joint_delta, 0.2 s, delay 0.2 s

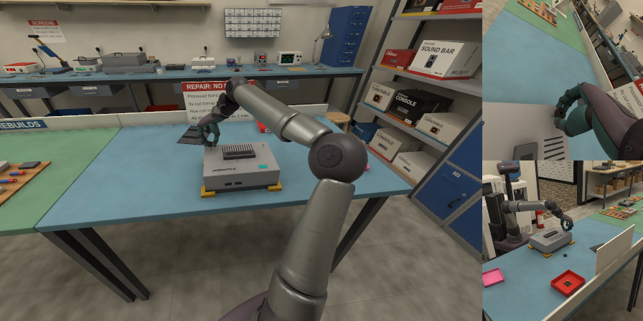R joints 50 36 68 66 -11 68 -39, 608 -13 979, 0 0 -100, 71 70 0, 17, tips 15 30 124, 24 62 125, 7 62 125, -10 43 56, -22 42 51. Torso joints 442. Base. Head -24 37. Camera 21 117 1342, 73 -32 -61, -41 -91 0

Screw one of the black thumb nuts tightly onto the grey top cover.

R503505507502505504487485t503521492i498488496m500491496r500499500l500500500
